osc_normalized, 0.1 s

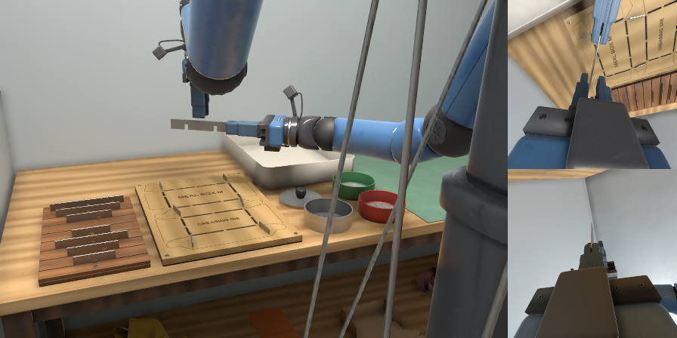R 624 70 144, 50 87 0, -87 50 1, 1. L 659 134 178, 0 0 -100, -87 50 0, 18. Base. Camera -406 377 446, 88 -31 -35, -33 -94 1

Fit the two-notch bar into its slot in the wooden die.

[0.000, 0.000, 0.000, 0.000, 0.000, 0.000, 1.00, 0.007, -0.003, -0.039, 0.000, 0.000, 0.000, 0.62, 0.000, 0.000, 0.000]
